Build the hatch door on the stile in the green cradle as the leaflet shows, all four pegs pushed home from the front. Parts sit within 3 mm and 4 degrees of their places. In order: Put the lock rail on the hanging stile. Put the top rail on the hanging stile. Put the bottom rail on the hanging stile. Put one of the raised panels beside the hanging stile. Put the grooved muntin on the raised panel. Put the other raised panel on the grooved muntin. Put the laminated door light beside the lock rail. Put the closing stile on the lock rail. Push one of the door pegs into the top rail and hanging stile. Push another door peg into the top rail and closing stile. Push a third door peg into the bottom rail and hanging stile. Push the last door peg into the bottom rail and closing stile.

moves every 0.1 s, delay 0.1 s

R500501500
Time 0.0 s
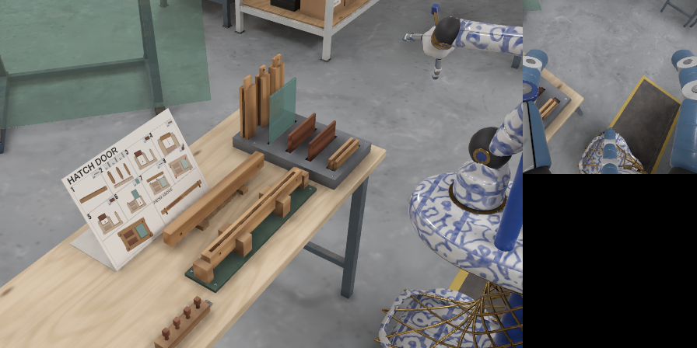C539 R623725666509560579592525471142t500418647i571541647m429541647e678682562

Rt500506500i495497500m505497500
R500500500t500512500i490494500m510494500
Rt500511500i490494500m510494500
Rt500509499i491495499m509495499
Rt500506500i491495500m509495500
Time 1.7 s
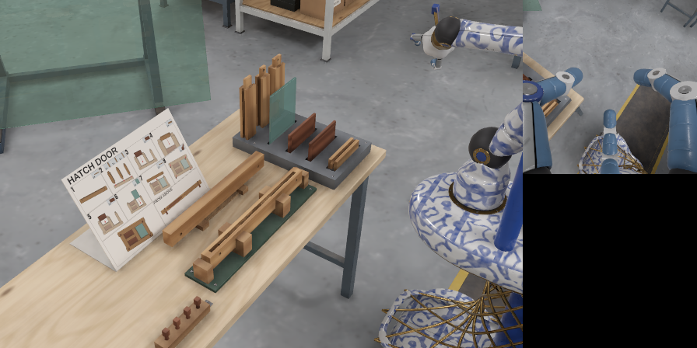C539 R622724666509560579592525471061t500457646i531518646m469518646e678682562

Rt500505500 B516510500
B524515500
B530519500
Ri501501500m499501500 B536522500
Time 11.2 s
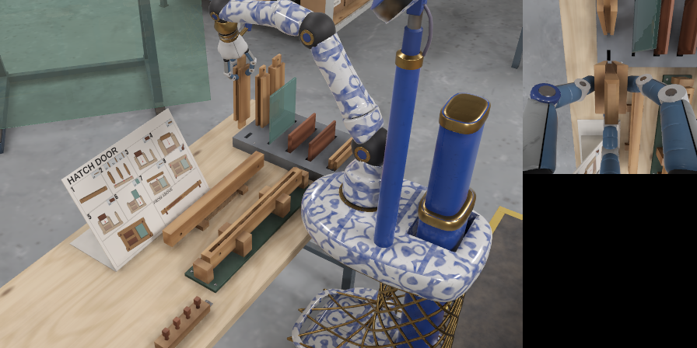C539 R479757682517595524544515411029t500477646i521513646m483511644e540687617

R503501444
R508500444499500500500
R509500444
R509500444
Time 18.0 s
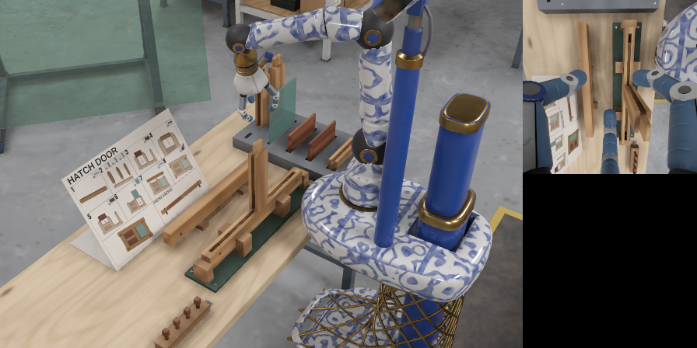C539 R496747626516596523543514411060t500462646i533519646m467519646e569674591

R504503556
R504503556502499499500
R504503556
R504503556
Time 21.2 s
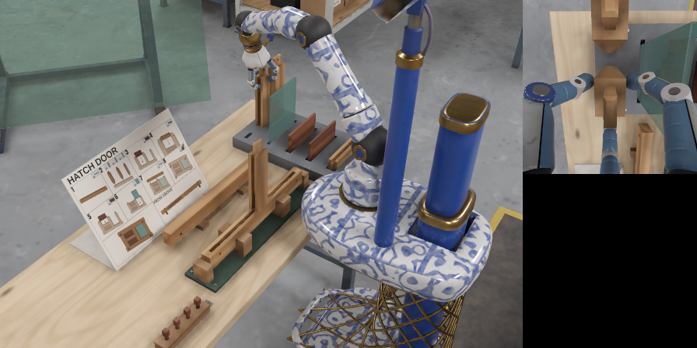C539 R498780715518595526543516411039t500472647i523514646m476514646e538696633

R502502499t500505500i496498500m504498500
Rt500501500i499500500m500499500
R502502498t500504498i494496497m505497498
Rt500509496i488492494m510494495
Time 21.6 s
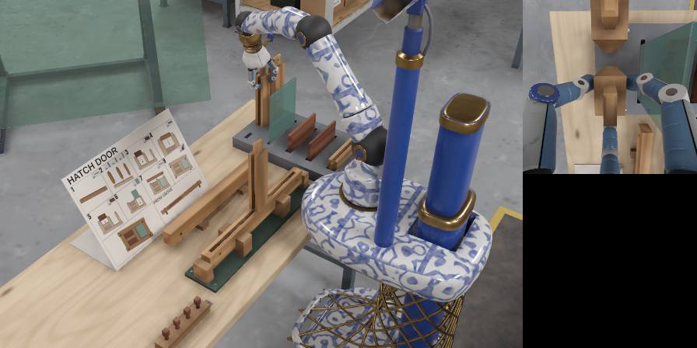C539 R498780714518595526543516411035t500474647i522513647m478513646e538696633

Rt500512495i486490493m514492494
hold
Rt500512496i486490494
Rm511494495
R501499499
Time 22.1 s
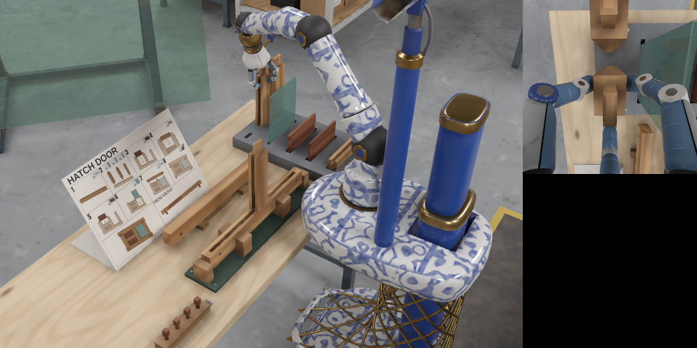C539 R499781714518595526543516411031t500475646i521513646m481511645e538696633

R501492499t500512495
R502482499
R502468498i487489493m510495496
R500457495
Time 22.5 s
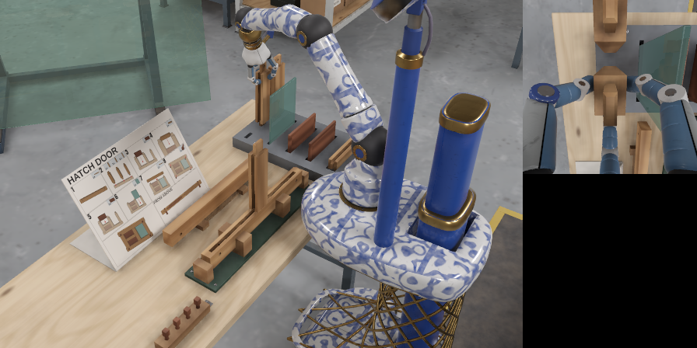C539 R498773715518595526543516411031t500476646i521513646m481511645e540695632

R494454487
R488460477i487488493
R480474467
R474488459
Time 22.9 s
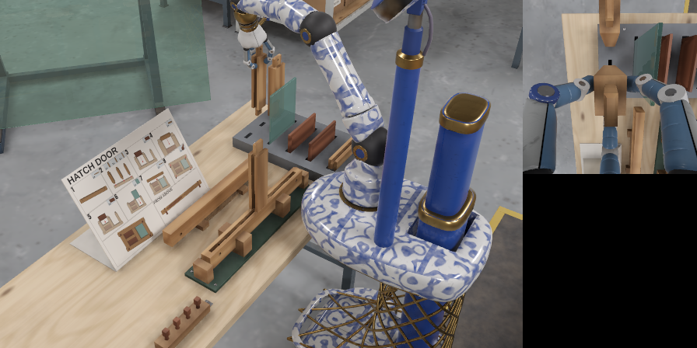C539 R493757706518595526544516411031t500476646i521513646m482511645e540691626

R471496455e474511490
R473499454i487487492
R484501451
R497501450
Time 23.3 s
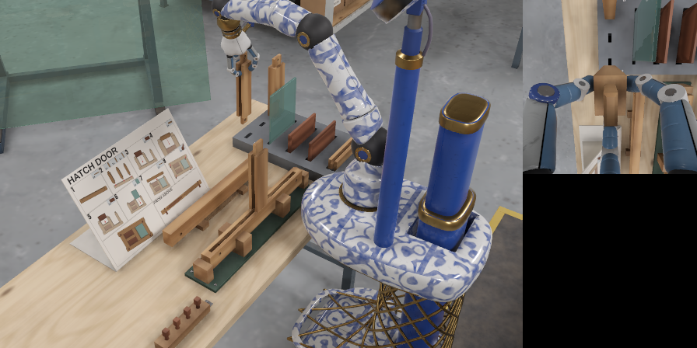C539 R482756687519595526544516411031t500476646i521513646m482511645e538687616

R513500451
R526500454i488487493
R533499456
R535499457
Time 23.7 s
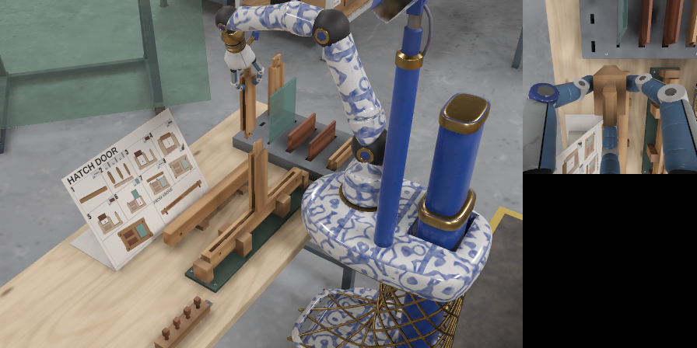C539 R490756667518595527544517412031t500475646i521512646m482511645e551679604

R535500457
R535500457
R534499457
R534499458m508495496
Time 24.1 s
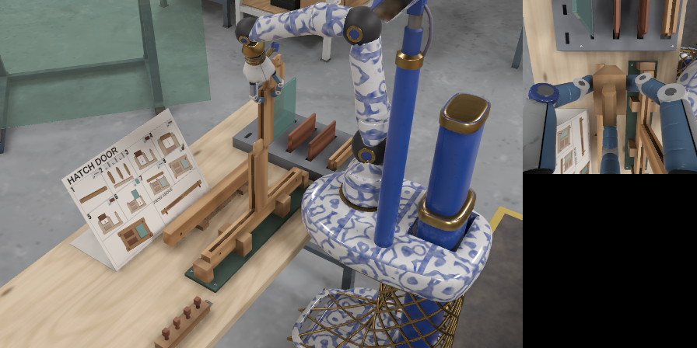C539 R505756649518595527544517412031t500475646i521512646m482511645e568674594

R532500460
R529500464
R522500473
R514499483
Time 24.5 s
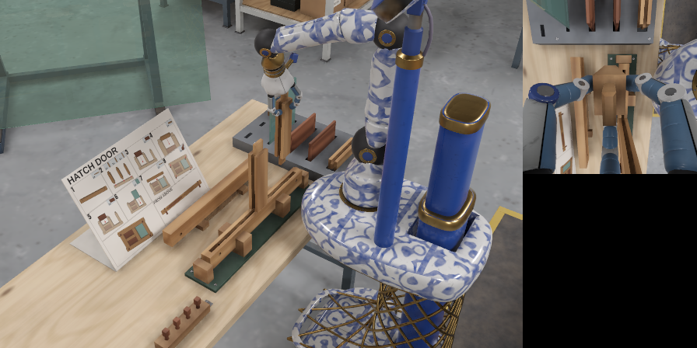C539 R516756635518594527544517412031t500475646i521512646m482511645e583673587

R507499492
Ri488487493m507496497
R501500499499500499500
R501500499
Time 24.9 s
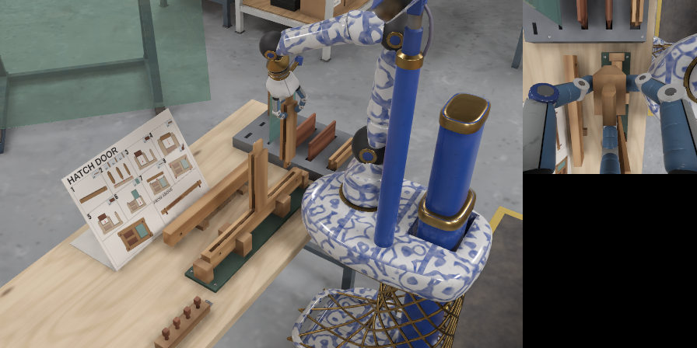C539 R518756633519595526544516412031t500475646i521512646m482511645e584674587

hold
hold
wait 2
R502499498
Rt501512495m506496497
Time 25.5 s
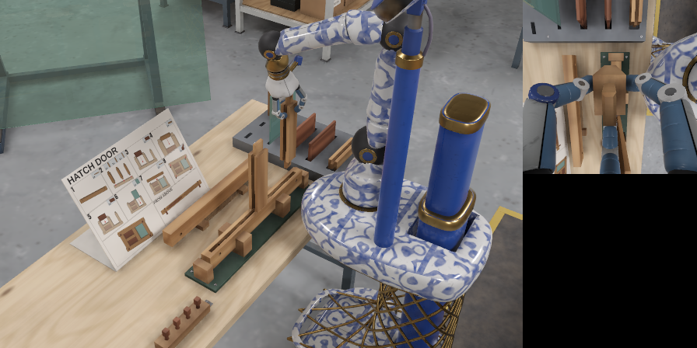C539 R518756633520595526544515411031t500475646i521512646m482511645e584674587

hold
R501500499
hold
R503501496
R507504491500501500500t501512495i488486492m505496498
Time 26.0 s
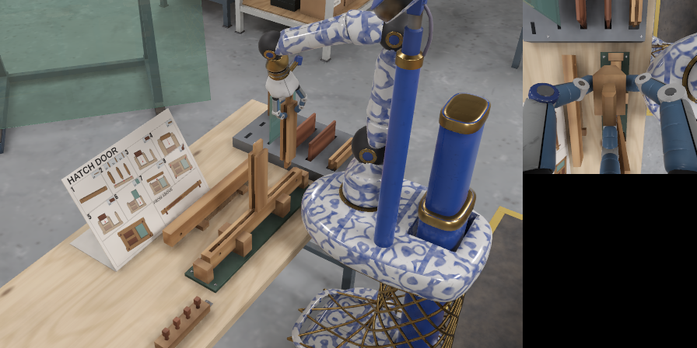C539 R518756633520595526544515411031t500475646i521512646m482511645e584674586

R509507489
R508510491501501500500
R505510494
R503509497
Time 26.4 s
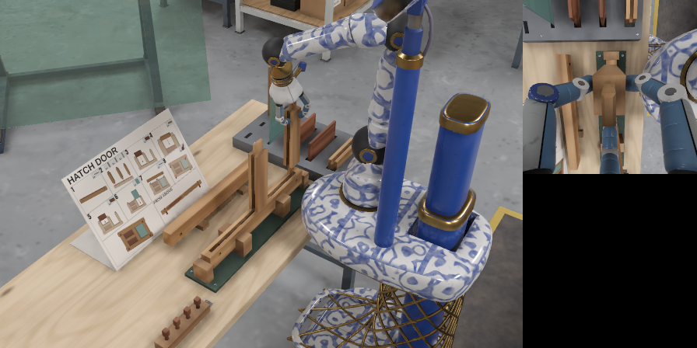C539 R521760630520594527543516411031t500475646i521512646m481511646e586674586

R501506498
hold
hold
hold
R503500500500500501500
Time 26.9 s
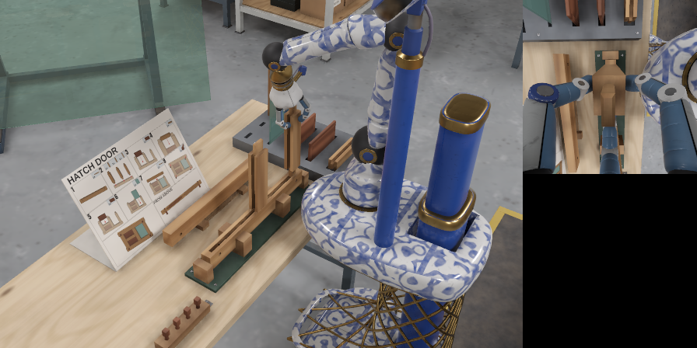C539 R521762629520594527543516411031t500475646i521512646m481511646e586674586

R505500500500500502500
R505501499500499502500
R504503499
R503506499
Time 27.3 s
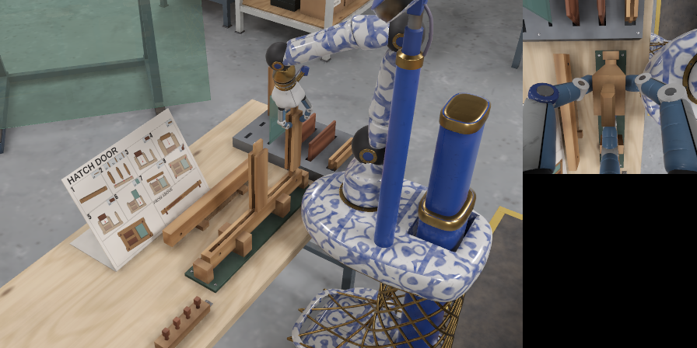C539 R522763630518595527543517411031t500475646i521512646m481511646e588674585

R502509499
R501511498
R501512498
R501510498
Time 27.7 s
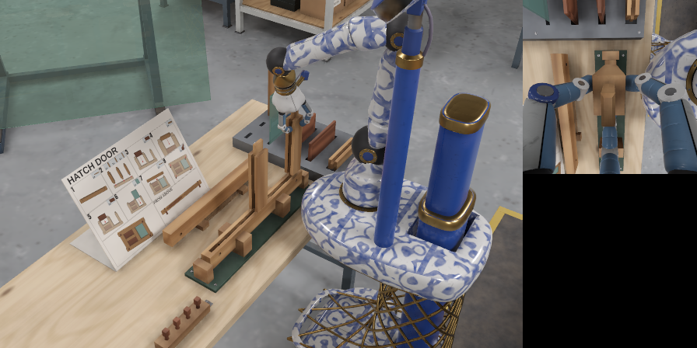C539 R522767630518595527543517411031t500475646i521512646m481511646e586674586

R501507499500500501500
R501504499
hold
hold
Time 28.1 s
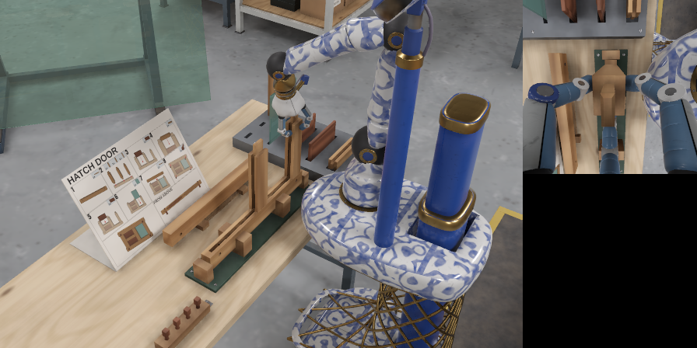C539 R522769630518595527543517411031t500475646i521512646m481511646e585674586

R502501499t500507498i494493497m502498499
Rt500501500i499500500m501500500
Rt500499500i501500500m499501500
R501500499t500498500i501500500m498501500
Rt500498500i502500500m497501500
Rt500498500i502501500m497501500
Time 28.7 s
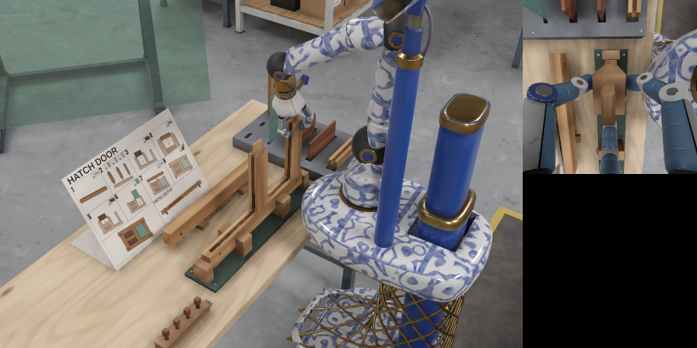C539 R522769630517595527543517411035t500472647i523513646m480511646e585674586

Rt500494500i506503500m493504501
Rt500495500i505503500
Rt500497500m495503501
Rm497502500
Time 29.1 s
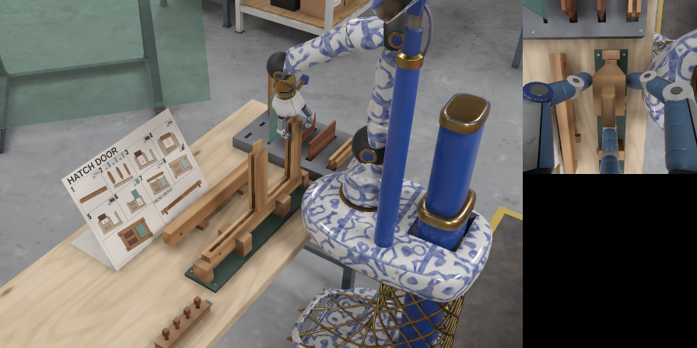C539 R522769630517595527543517411047t500467647i528515646m474515646e585674586

hold
hold
R502491499t500497500i502502500m497502500
R502479499
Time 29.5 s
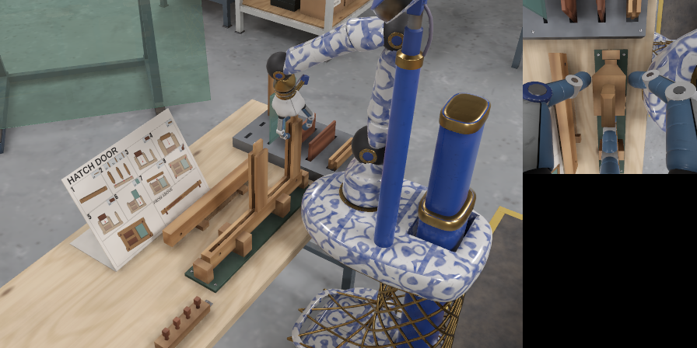C539 R522768630518595527543517411051t500466647i529516646m471516646e586674586

R502465499i502502500
R501455501t500498500i502501500m498501500
R499456514t500498500i502501500m498501500
R498465529i502501500m498501500
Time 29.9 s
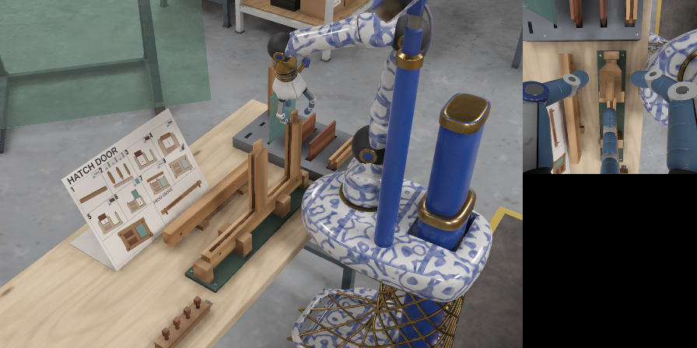C539 R521751632517595527543517411057t500463647i532518646m468518647e591675584

R496481544
R495495553501500499500
R495502556
R496504556501500499500
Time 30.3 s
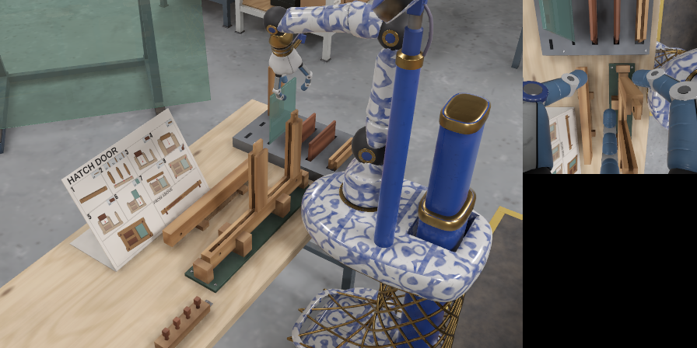C539 R518746653518595526543516411059t500462647i533519646m467519647e580673589

R496503557502500499500
R495504557
R495504557
R495504557
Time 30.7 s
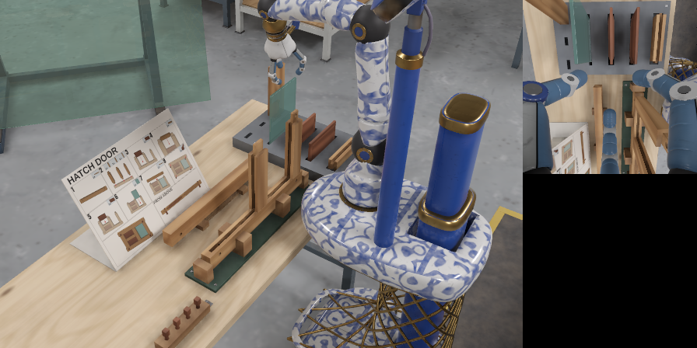C539 R516747677519595526543516411059t500462647i533519646m467519647e565675599

R495504556502499500500
R496504556502499499500
R495503556
R495504557
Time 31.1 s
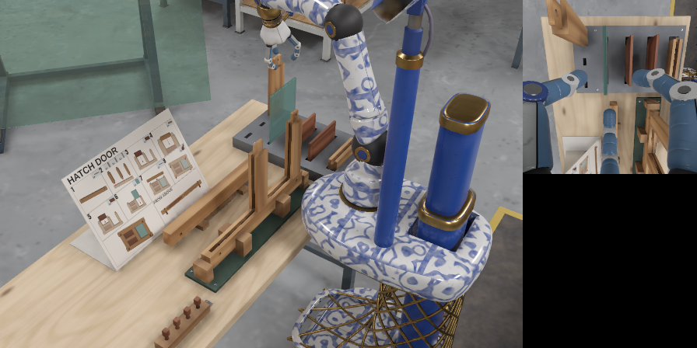C539 R512748700520595526544515411059t500462647i533519646m467519647e552681614

R496505556502500500500
R496506554
R496514547e475549557
R498523537e482548551
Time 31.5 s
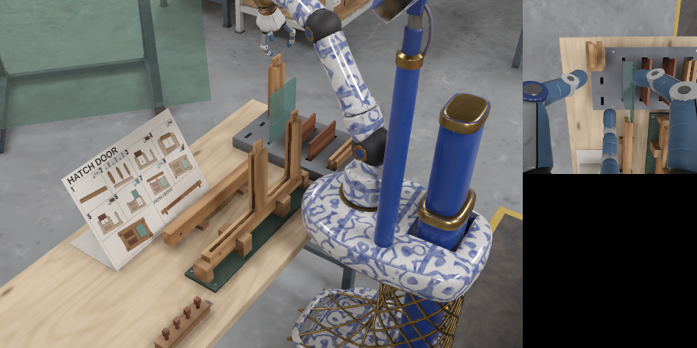C539 R509751723520594526544516411059t500462647i533519646m467519647e543694633

R501524522e487537536
R502520507501500500500
R503512500
R502505498
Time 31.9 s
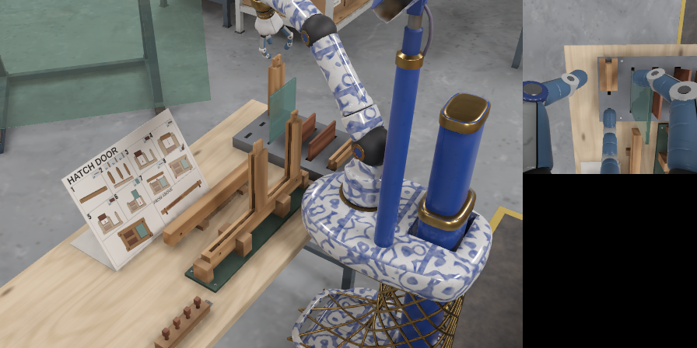C539 R509758729520594527543516411059t500462647i533519646m467519647e542699639

hold
hold
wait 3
R502502499
hold
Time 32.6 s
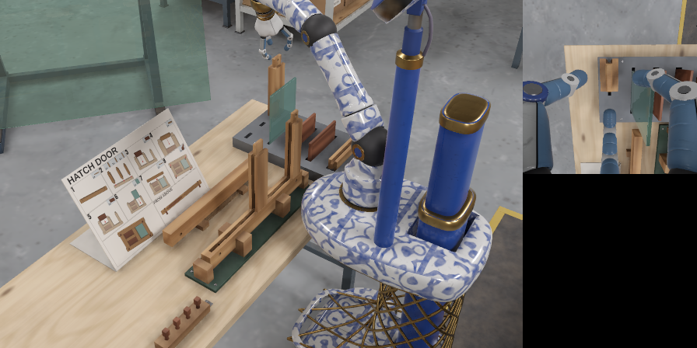C539 R509759729520594527543516411059t500462647i533519646m467519647e542699639

hold
hold
R503508498501499500500t500503500i498499500m502499500
R503517498t500503499
